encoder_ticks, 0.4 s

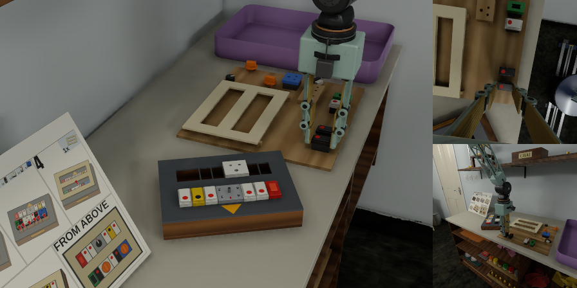R joints 10 52 96 1 32 78, 846 -145 55, 0 1 -100, -100 -2 0, 45. Torso joints 176. Base. Camera 614 936 758, 35 -75 -56, -91 -41 -1
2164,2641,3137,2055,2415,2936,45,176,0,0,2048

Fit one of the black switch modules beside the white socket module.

2147,2620,3120,2055,2457,2812,36,176,0,0,2048
